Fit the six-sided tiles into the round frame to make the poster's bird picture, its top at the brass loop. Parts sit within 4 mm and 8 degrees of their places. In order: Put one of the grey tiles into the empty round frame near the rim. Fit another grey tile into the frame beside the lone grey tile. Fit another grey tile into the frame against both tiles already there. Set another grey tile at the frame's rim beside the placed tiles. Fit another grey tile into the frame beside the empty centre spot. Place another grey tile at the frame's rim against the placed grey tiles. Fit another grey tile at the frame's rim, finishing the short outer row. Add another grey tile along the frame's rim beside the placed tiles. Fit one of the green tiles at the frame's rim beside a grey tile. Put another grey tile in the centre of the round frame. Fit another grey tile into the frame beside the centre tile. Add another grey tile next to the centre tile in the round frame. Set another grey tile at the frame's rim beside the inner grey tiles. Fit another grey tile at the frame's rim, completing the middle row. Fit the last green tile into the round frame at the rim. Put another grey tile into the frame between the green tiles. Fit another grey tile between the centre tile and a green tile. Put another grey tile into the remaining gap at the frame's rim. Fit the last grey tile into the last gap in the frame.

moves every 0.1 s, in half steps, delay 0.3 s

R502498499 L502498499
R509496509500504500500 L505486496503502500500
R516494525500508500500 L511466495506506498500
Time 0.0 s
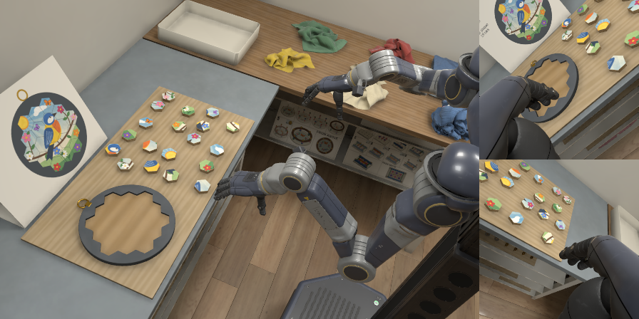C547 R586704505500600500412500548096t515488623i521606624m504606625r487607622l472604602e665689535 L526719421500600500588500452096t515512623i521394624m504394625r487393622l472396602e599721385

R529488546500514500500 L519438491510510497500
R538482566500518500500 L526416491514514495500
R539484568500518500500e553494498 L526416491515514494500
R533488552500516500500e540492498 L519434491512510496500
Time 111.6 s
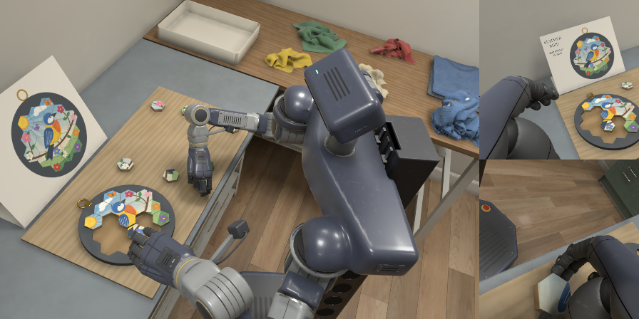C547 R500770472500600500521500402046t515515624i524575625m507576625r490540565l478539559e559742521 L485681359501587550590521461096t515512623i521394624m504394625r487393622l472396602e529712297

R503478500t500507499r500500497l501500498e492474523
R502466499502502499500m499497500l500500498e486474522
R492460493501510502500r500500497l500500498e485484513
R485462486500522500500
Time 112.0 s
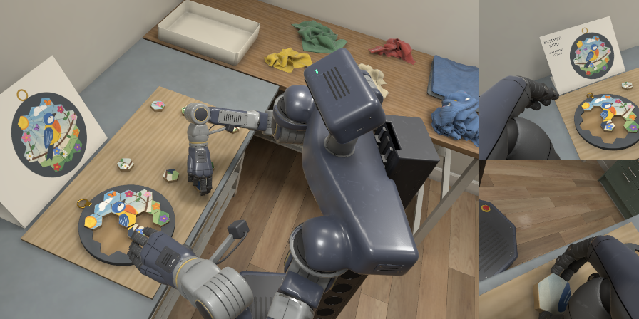C547 R500767472500600500521500402044t515516624i524575625m507575625r490540562l479540556e558738524 L485681359501587550590521461096t515512623i521394624m504394625r487393622l472396602e529712297

R474470474500538500500r500501498l500501498
R461478464500554500500
R453488455500566500500
R446496450500574500500r500501499
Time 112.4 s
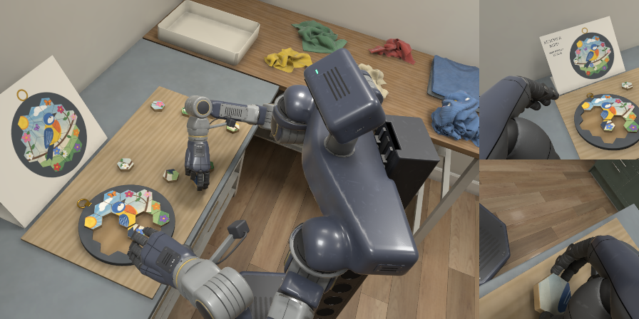C547 R496760469500600501505501400044t515516624i524575625m506575625r490540559l479540553e555737525 L485680359501587550590521461096t515512623i521394624m504394625r487393622l472396602e529712297

R445500448498576501500
R443500450500576503500
R443498450501576502500
R445498448501576502500
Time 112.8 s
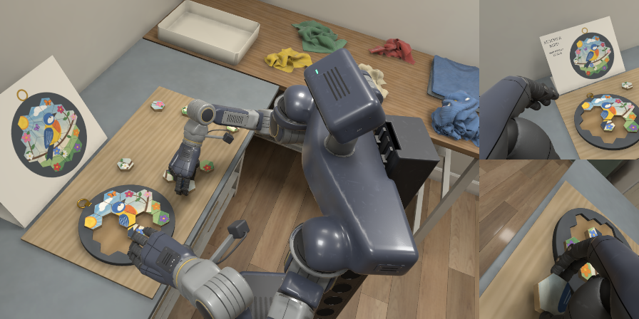C547 R485758459501600500453501412044t515516624i524575625m506575625r490542558l478541552e551741521 L485680359501587550590521461096t515512623i521394624m504394625r487393622l472396602e529712297

R445500448500576503500
R443500450500578500500e411508449
R443500450500578500500e399498440
R443500450501578502500e395492428
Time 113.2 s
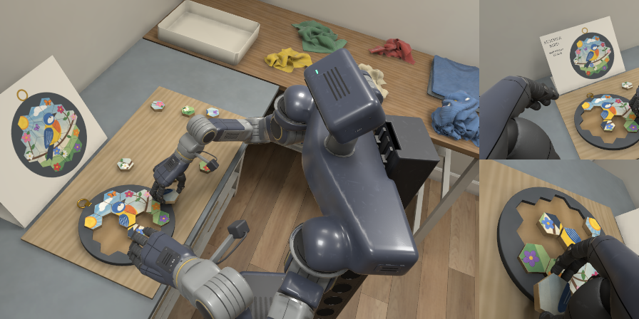C547 R472758447501600500413501451044t515516624i524575625m506575625r490542558l478541552e537746513 L485680359501587550590521461096t515512623i521394624m504394625r487393622l472396602e529712297

R445500451501578502500e397486417
R446500450501576502500e404478406
R445502448501576502500e414470399
R446502450501576502500e429466396
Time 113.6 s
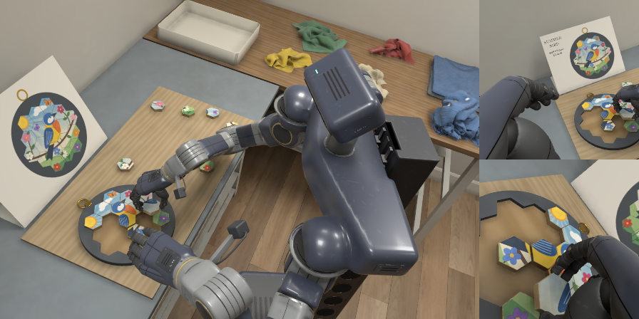C547 R459758436501600499400501507044t515516624i524575625m506575625r490542558l478541552e515744498 L485681359501587550590521461096t515512623i521394624m504394625r487393622l472396602e529712297

R451506454501570502500e446466398
R458512459500560500500e461470409
R468514469498546501500
R479514481500532503500
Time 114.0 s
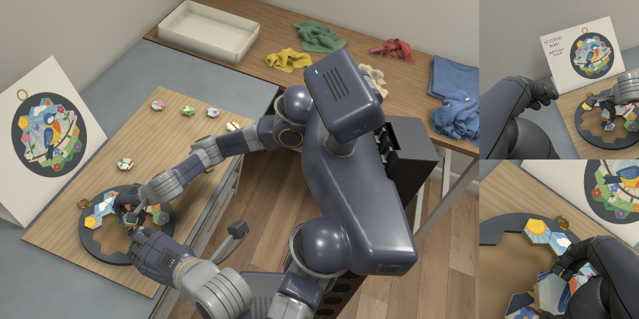C547 R447759425501600500419500559044t515516624i524575625m506575625r490542558l478541552e500737476 L485681358501587550590521461096t515512623i521394624m504394625r487393622l472396602e529712297

R491508494501516502500
R498502501500504500500
hold
hold
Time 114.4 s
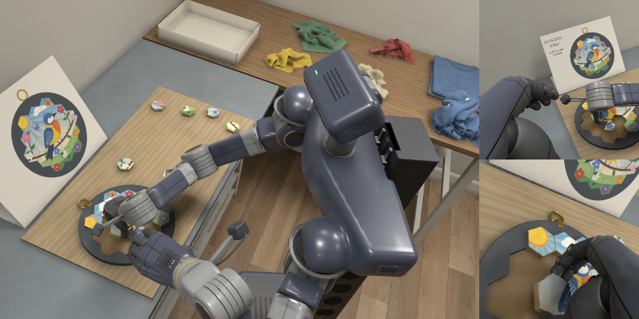C547 R442762420500600500437500578044t515516624i524575625m506575625r490542558l478541552e496734464 L485681358501587550590521461096t515512623i521394624m504394625r487393622l472396602e529712297

R498500501
R496502501503498500500
R498502501
R501504502502500499500
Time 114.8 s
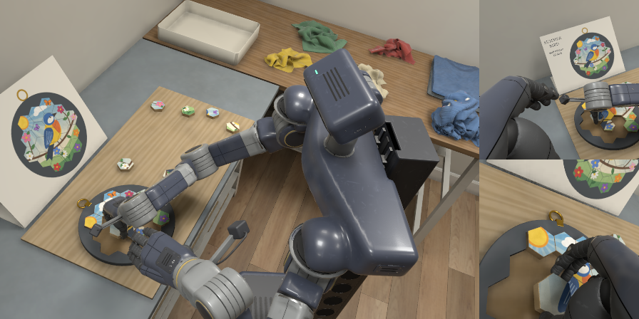C547 R442762420500600500437500578044t515516624i524575625m506575625r490542558l478541552e496733464 L485681358501587550590522461096t515512623i521394624m504394625r487393622l472396602e529712297

R501510502
R501514502
R504516502
R502516503
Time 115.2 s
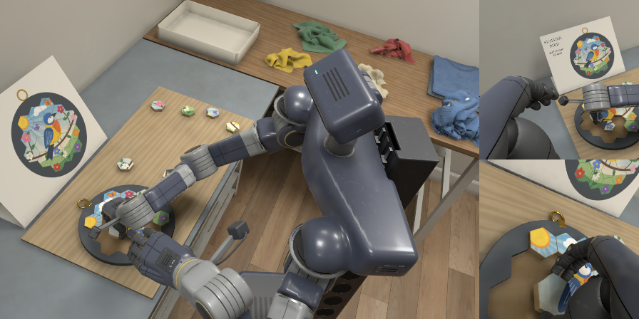C547 R441764420501600502437499578044t515516624i524575625m506575625r490542558l478541552e496733464 L485681358501587550590521461096t515512623i521394624m504394625r487393622l472396602e529712297

R502512503
R502506503t499508500r500501499
R501502502
hold
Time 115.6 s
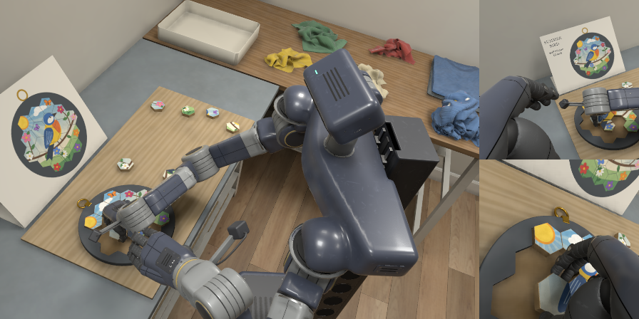C547 R441767420501600502437499578044t515516624i524575625m506575625r490542558l478541552e497735464 L485681358501587550590521461096t515512623i521394624m504394625r487393622l472396602e529712297

hold
hold
Rt501504500i500498500m500498500
R501498502t501500500i500499500m500499500
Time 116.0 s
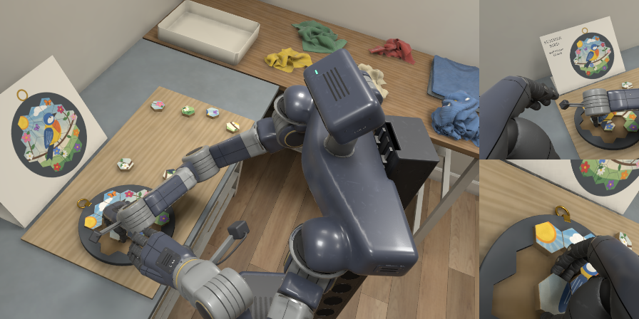C547 R441768420501600501437499578045t513516625i524575625m506575626r490543557l478541552e497735464 L485681358501587550590521461096t515512623i521394624m504394625r487393622l472396602e529712297

R501496502t500498500i500502500m500502500
R503494500t500497500i500503500m500503500
R504482502t500497500i500504500m500504500
R504470505500498500500t500493500i500508500m500508500r500500502l500500502
R508466514500492500500t501486500i500516500m500515500r500498503
R514468527500480500500t501487500i500515500m500515500r500497504l501497503
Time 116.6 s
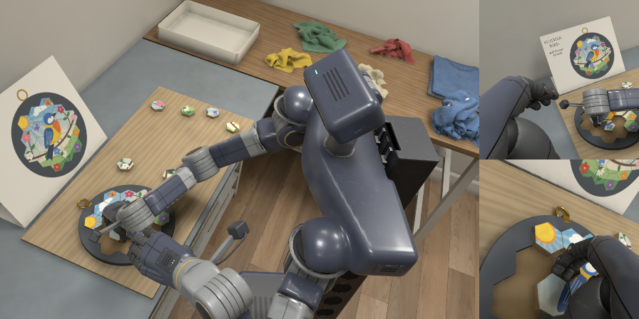C547 R441766420501600502437499578050t514513625i524578625m506578626r490543557l478541552e497734464 L485681358501587550590521461096t515512623i521394624m504394625r487393622l472396602e529712297

R524476547498464501500i500510500r500498504l501498503e514514574
R535484566497448500500r500499503l501499503
R543492580499436498500l500500502
R548496586499430498500r500500502l500500502
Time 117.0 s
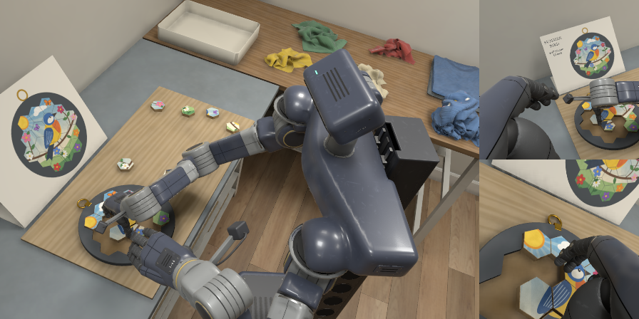C547 R444759426500600501426499567080t514499625i524594625m506594626r490540561l479539556e498735473 L485681358501586550590522461096t515512623i521394624m504394625r487393622l472396602e529712297

R549498588499428498500r500500502l500500502e601532615
R549498588500428500500r500500502e613524604
R548498589500426500500e622520587
R548500589499426498500r500501501e622512569
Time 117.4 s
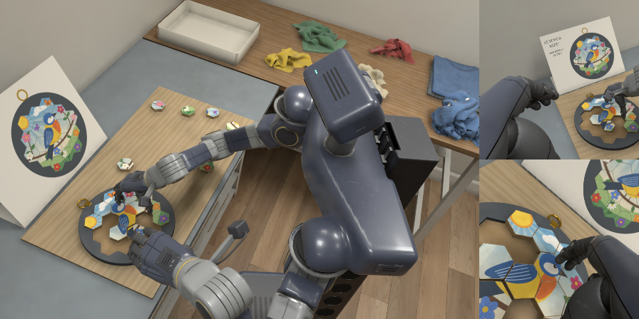C547 R454758444501600501402501521082t515498625i524595625m506595626r490540564l479539558e515743498 L485680359501586550590522461096t515512623i521394624m504394625r487393622l472396602e529712297

R547500592499428498500e613500556
R546504590500430500500e599490547
R544510584498434501500
R540514575498440501500
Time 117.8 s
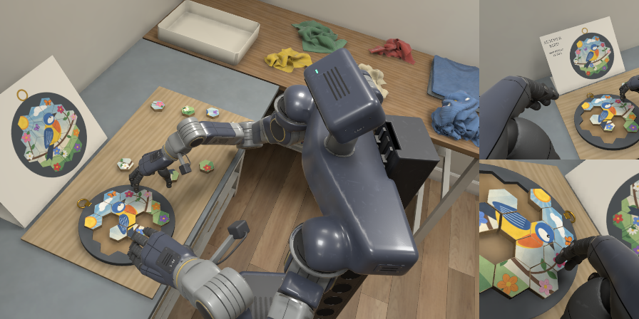C547 R464759462501600500406501467082t515498625i524595625m506595626r490540566l479539559e541746514 L485680359501587550590522461096t515512623i521394624m504394625r487393622l472396602e529712297

R530518555500454500500
R520518537502470499500
R511512519500484500500
R505504506500494500500
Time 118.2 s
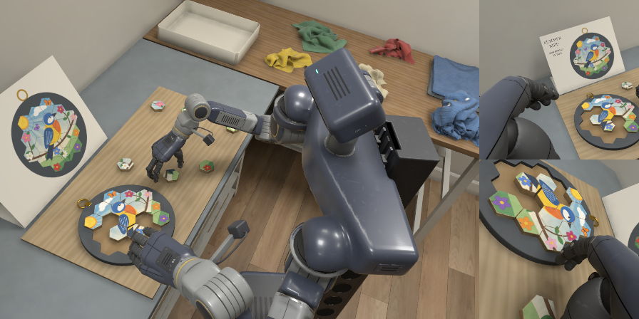C547 R472761478500600499428499430082t515498625i524595625m506595626r490541566l479539559e555744519 L485680359501587550590521461096t515512623i521394624m504394625r487393622l472396602e529712297

hold
hold
hold
hold
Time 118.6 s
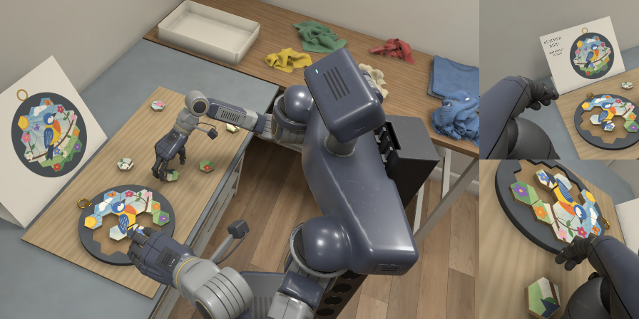C547 R473763480500600499434499425082t515498625i524595625m506595626r490541566l479539559e556743519 L485680359501587550590521461096t515512623i521394624m504394625r487393622l472396602e529712297

R502500499
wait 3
R503512500t500507500i500492500m500492500
R504526499502500499500t500510500i500488500m500489500
R503528500t500510500i500488500m500488500
R501522502t500509500i500489500m500488500
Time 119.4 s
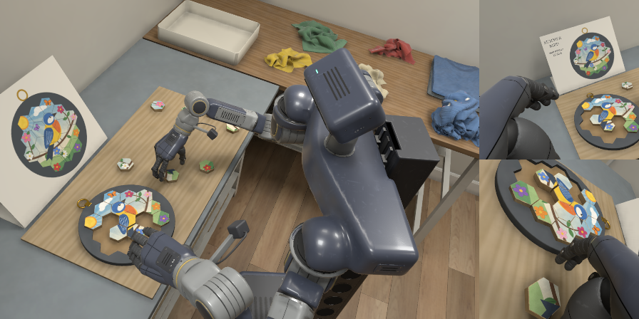C547 R473764480500600500434499425079t515499625i524593626m506594626r490541566l479539559e557744519 L485680359501587550590521461096t515512623i521394624m504394625r487393622l472396602e529712297

R503514500t500509500i500489500m500488500
R503506500t500509500i500495500m500494500
Rt500509500i500495500m500495500
Rt500501499m500498499
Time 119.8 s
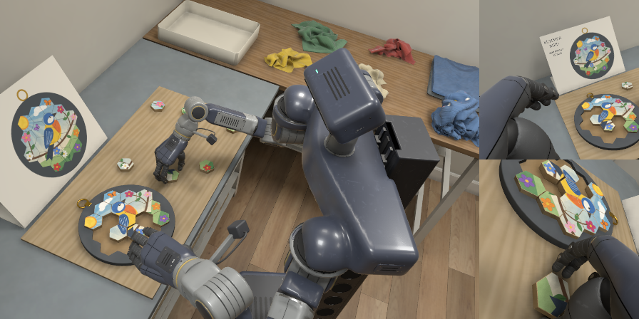C547 R473769480501600500434500425051t515512625i524578626m506578626r490541566l479539559e558746517 L485680359501587550590521461096t515512623i521394624m504394625r487393622l472396602e529712297

Rt501503499i499495499m500495498r500500497l500501498
Ri499496499l501500497
R500496500t501508499i499495499m500495499l501501497
R502490499m500496500r500500497l501501498
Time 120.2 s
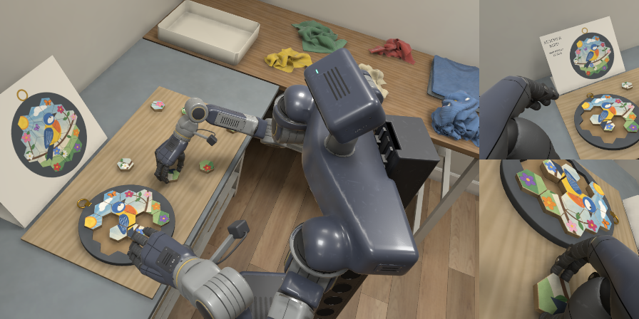C547 R473770480500600500434500425046t515514624i524574626m506574625r490541565l479539559e558746516 L485680359501587550590521461096t515512623i521394624m504394625r487393622l472396602e529712297

R503478500i500496500l500500498
R502466499500502500500r500500497l500500498
R495460484500506500500e479484518
R490460465500510500500t500507499r500501498l500501498e469484515
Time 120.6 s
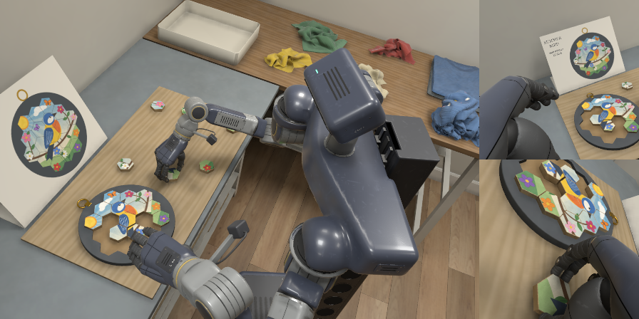C547 R473767480500600500434500425044t515514624i524573625m506573625r490541561l479540555e557745517 L485680359501587550590521461096t515512623i521394624m504394625r487393622l472396602e529712297

R481468437500516500500e454492504
R474478413500524500500e437500492
R465490394500530500500r499501498l500501499e420504479
R461496382498534501500e406504467
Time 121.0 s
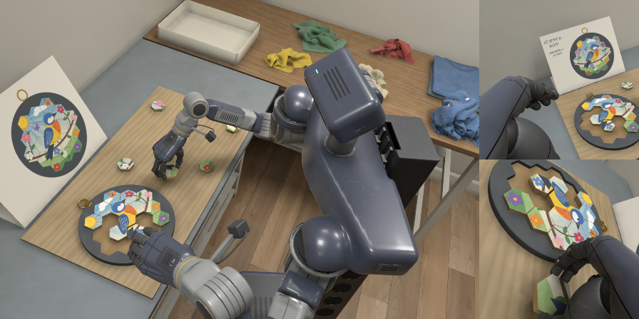C547 R471760473501600500428501430044t515514624i524573626m506573626r491541559l479540553e550742520 L485680359501587550590521461096t515512623i521394624m504394625r487393622l472396602e529712297

R460498378498536501500e397500454
R462498379501536502500e390494441
R462500379501534502500e391488426
R462504379498534501500e398484414
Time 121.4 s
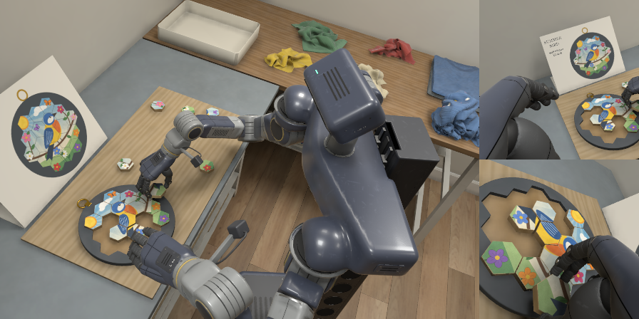C547 R462758448501600500414501450044t515514624i524573626m506573626r490542557l478541552e530743513 L485681359501587550590521461096t515512623i521394624m504394625r487393622l472396602e529712297

R464508390498532501500e414482412
R469512404500530500500e432482413
R477514428500522500500e457486430
R486514451500514503500e476492453
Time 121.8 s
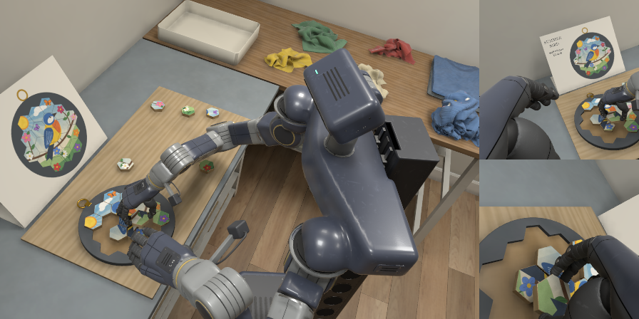C547 R454759422501600500404501473044t515514624i524573626m506573626r490542557l478541552e508739495 L485681358501587550590521461096t515512623i521394624m504394625r487393622l472396602e529712297

R494508478500508503500
hold
R502500503
hold
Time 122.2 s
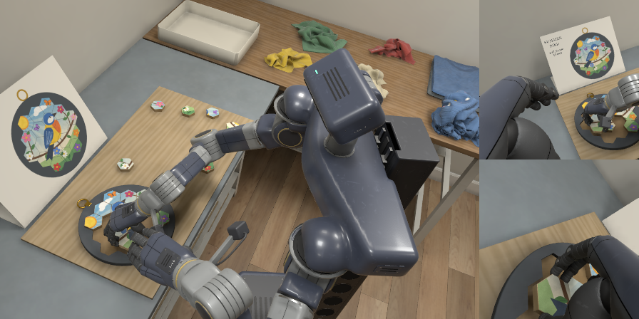C547 R450762410500600501401500485044t515514624i524573626m506573626r490542557l478541552e501737484 L485681358501587550590521461096t515512623i521394624m504394625r487393622l472396602e529712297

hold
hold
R498500501498498501500
R495500504496498501500
R498504504496498501500
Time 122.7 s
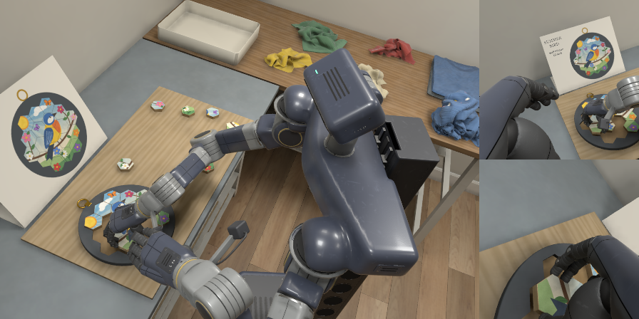C547 R450762410500600500401500485044t515514624i524573626m506573626r490542557l478541552e502737484 L485681358501587550590521461096t515512623i521394624m504394625r487393622l472396602e529712297

R500506503t499508500
R501508502
R501508502
R501508504
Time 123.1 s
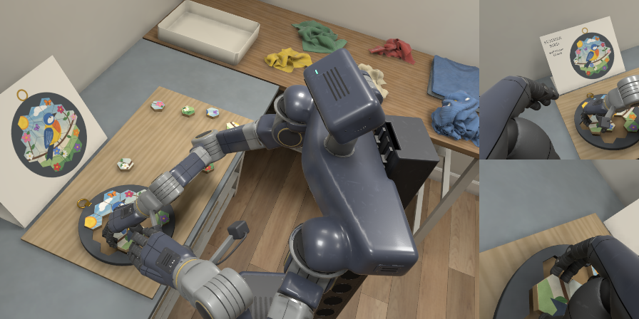C547 R449763410500600498401499484044t515514624i524573626m506573626r490542557l478541552e503738485 L485681358501587550590521461096t515512623i521394624m504394625r487393622l472396602e529712297

R503506508
R502508506
R502508503
R501510502
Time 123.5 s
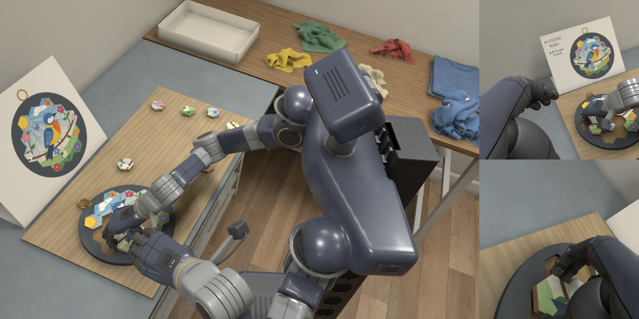C547 R449765411500600498401499484044t514514624i524573626m506573626r490542557l478541552e504739486 L485681358501587550590521461096t515512623i521394624m504394625r487393622l472396602e529712297

R503508500
R503504500t501507499
hold
R501500502
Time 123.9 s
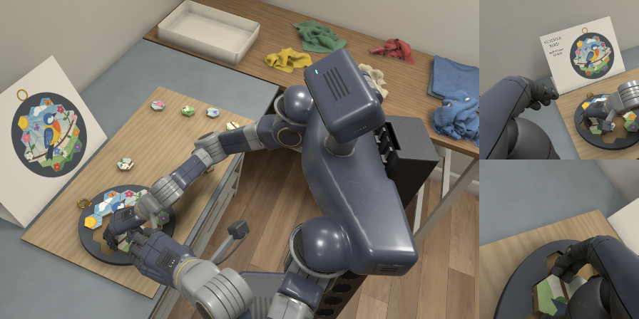C547 R449767411500600498401499484044t514514624i524573626m506573626r490542557l478541552e505740486 L485681358501587550590521461096t515512623i521394624m504394625r487393622l472396602e529712297

hold
Rt501506500i500497499m500497499
R503498500t500502500i500499500m500499500
R503496500t500499500i500501500m500501500
Rt500498500i500503500m500503500
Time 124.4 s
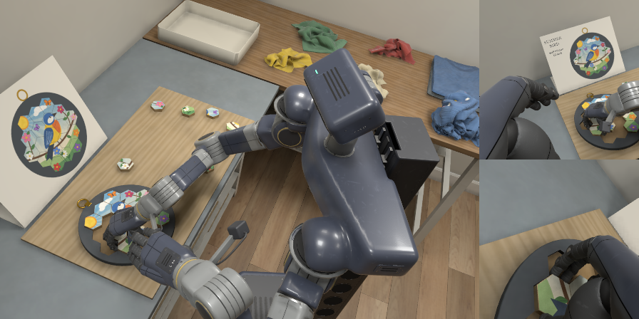C547 R449768411500600498401499484044t514514624i524573626m506573626r490542557l478541552e505740486 L485681358501587550590521461096t515512623i521394624m504394625r487393622l472396602e529712297

R501494502t500497500i500504500m500504500
R501484502t500496500i500505500m500504500
R501472504t500489500i500514500m500513500r500499504l500499502
R500466517500504500500t501485500i500518500m500518500l501497503
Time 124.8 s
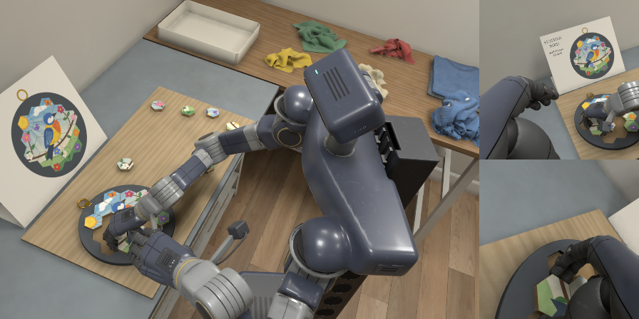C547 R449767411500600498401499484048t514512624i524575626m506575626r490542557l478541552e505740486 L485681358501587550590521461096t515512623i521394624m504394625r487393622l472396602e529712297

R498466534500508500500t501490500l501497504
R491474559500512500500t501496500r500500502l501498503e504492529
R486484582500516500500r500500502l500500502e516498543
R483492602500522500500r500500502l500500502e527506547
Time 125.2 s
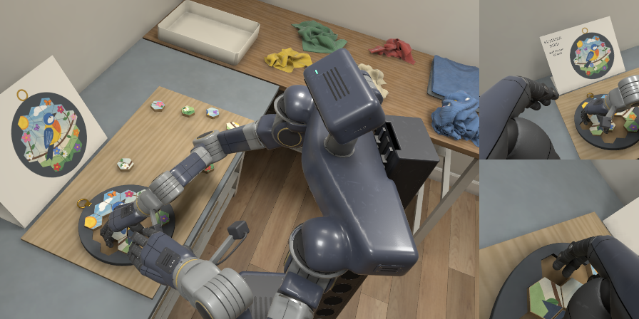C547 R449761413500600498401499485077t515499625i524591626m506591626r490541561l479539554e503738487 L485681358501587550590521461096t515512623i521394624m504394625r487393622l472396602e529712297

R481496610502524499500r500500502e534508547
R481498613502524499500r500500502l500500502e537508545
R482500615502524499500r500500502e538506542
R482500615502524499500e534504540
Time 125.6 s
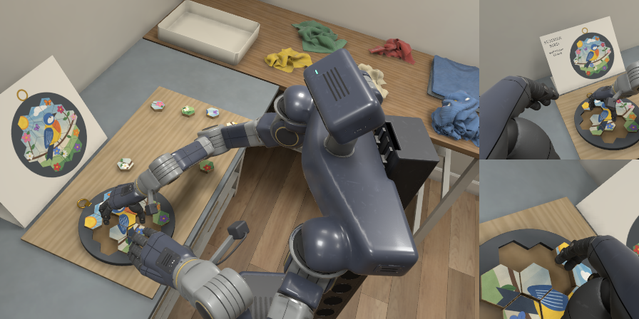C547 R445758431499600498400499499082t515498625i524595626m506595626r490541563l479538557e509739497 L485681359501587550590521461096t515512623i521394624m504394625r487393622l472396602e529712297

R479500614503524500500r500499501e530502535
R478500613501524502500l501501501e530500530
R481502610500524500500e527498527
R484510603500522500500e524500522
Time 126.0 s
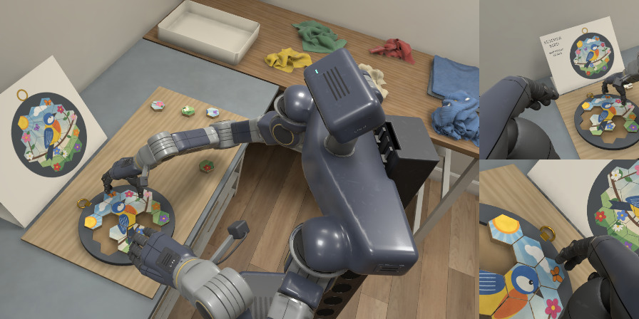C547 R440759456500600499402500517082t515498625i524595626m506595626r490541565l478538559e517740505 L485681359501587550590521461096t515512623i521394624m504394625r487393622l472396602e529712297

R486516592503518500500e520502517
R489518570503514500500e515502511
R493516545500510500500
R498510521500506500500
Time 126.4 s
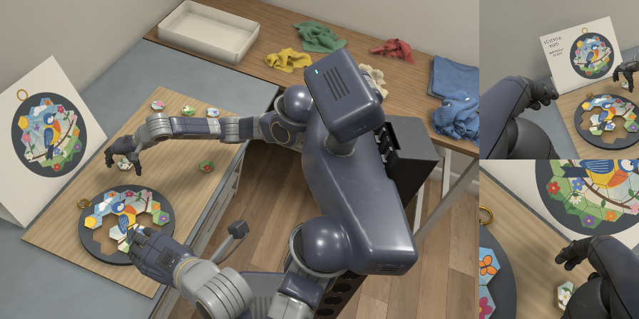C547 R436760480500600499406500534082t515498625i524595626m506595626r490540566l479539560e523740511 L485681359501587550590521461096t515512623i521394624m504394625r487393622l472396602e529712297

R500504507
hold
hold
hold
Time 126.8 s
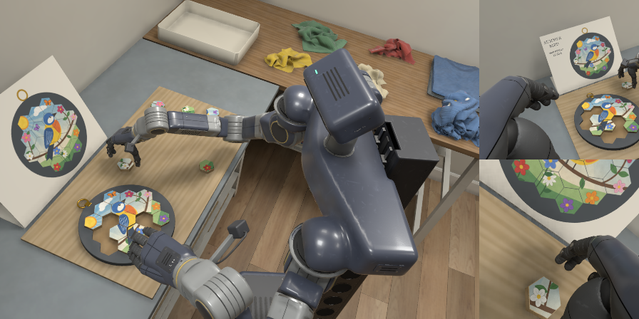C547 R434763488500600500408500540082t515498625i524595626m506595626r490540566l479539560e524741511 L485680359501587550590521461096t515512623i521394624m504394625r487393622l472396602e529712297

hold
R503512498t500508500i500493500m500492500
R503524498t500511500i500489500m500489500
R502526499t500511500i500489500m500488500
R501520502t500510500i500489500m500488500
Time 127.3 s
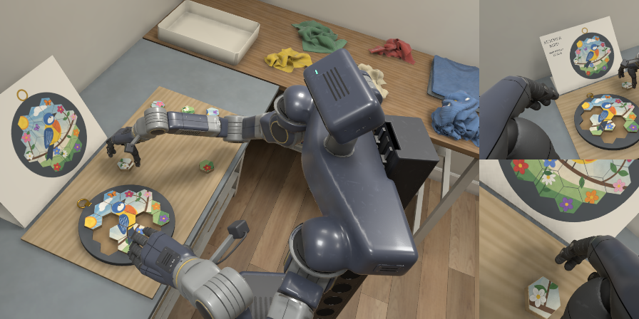C547 R434764488500600500408500540079t515499625i524594626m506594626r490540566l479539560e525741511 L485680359501587550590521461096t515512623i521394624m504394625r487393622l472396602e529712297

R503514500t500510500i500489500m500488500
R503508500t500510500i500490500m500494500
Rt500508500m500495500
Rt500501500i499499500m500498499l500500499
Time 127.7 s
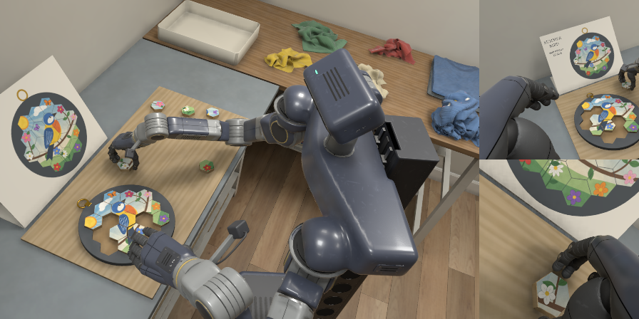C547 R434769488500600500408500540050t515513625i524579626m506577626r490540566l479539560e526743510 L485680359501587550590521461096t515512623i521394624m504394625r487393622l472396602e529712297

Rt500504499i499498499m500496498r500500497l500500497
hold
R500496500t500508499i500495499m500494499r500500497
R500490500r500500497l501500498
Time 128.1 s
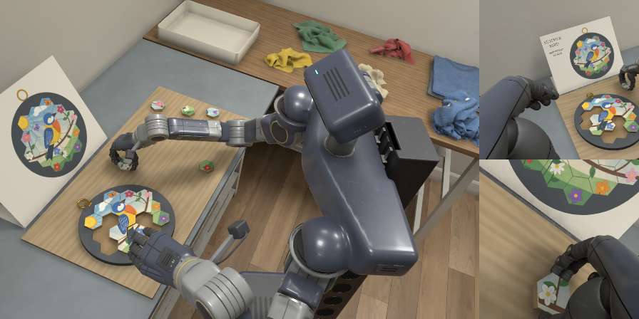C547 R434770488500600500408500540045t515515625i524575626m506575625r490540565l479539559e527743510 L485680359501587550590521461096t515512623i521394624m504394625r487393622l472396602e529712297

R503476500l501501498
R503464498r500500497l501501498
R502460486498502501500r500501497l500500498
R502462469500506500500e470482497
